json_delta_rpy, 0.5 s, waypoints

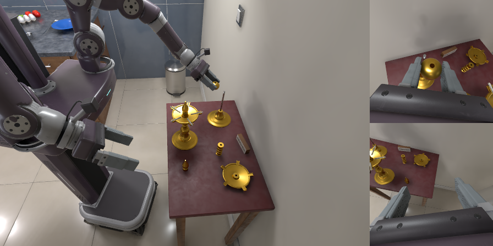R 366 -216 380, 74 24 -63, 51 -81 28, 94. L 553 310 233, 80 -18 -58, -21 -98 0, 41. Base. Camera 554 -465 795, -12 66 -74, 98 19 1

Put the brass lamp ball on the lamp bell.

{"right": {"position": {"x": -0.2, "y": -0.1, "z": 0.2}, "rotation": {"roll": 0.0, "pitch": -0.1, "yaw": 0.0}}, "left": {"position": {"x": -10.6, "y": 15.4, "z": -3.1}, "rotation": {"roll": 0.1, "pitch": 0.0, "yaw": 3.6}, "grip": 0.33}, "base": {"forward": 0.1, "left": -0.1, "turn_left": 0.0}}
